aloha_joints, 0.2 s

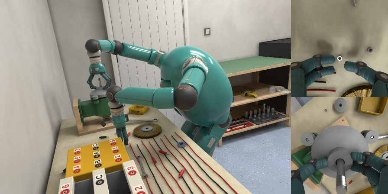R joints 136 37 -83 72 111 -96 -87, 540 9 1007, -1 -1 -100, -88 48 0, 38, tips 0 -28 130, 12 28 131, -12 27 131. L joints 76 78 -45 107 -95 92 -44, 498 308 813, 1 0 -100, 0 -100 0, 17, tips 0 17 129, 12 -16 130, -12 -17 130. Torso joints 377. Base. Camera 578 1176 1282, -23 -93 -29, -96 27 -12
[1.326, 1.354, -0.785, 1.862, -1.658, 1.605, -0.765, 0.13, 0.000, 0.017, 0.129, 0.012, -0.016, 0.130, -0.012, -0.017, 0.130, 2.375, 0.650, -1.442, 1.252, 1.942, -1.669, -1.518, 0.30, 0.000, -0.028, 0.130, 0.012, 0.028, 0.131, -0.012, 0.027, 0.131, 0.377, 0.000, 0.000, 0.000]

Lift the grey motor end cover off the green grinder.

[1.325, 1.354, -0.786, 1.863, -1.658, 1.604, -0.765, 0.13, 0.000, 0.017, 0.129, 0.012, -0.016, 0.130, -0.012, -0.017, 0.130, 2.383, 0.650, -1.437, 1.242, 1.946, -1.679, -1.521, 0.19, 0.000, -0.011, 0.122, 0.012, 0.012, 0.125, -0.012, 0.013, 0.125, 0.377, 0.000, 0.000, 0.000]
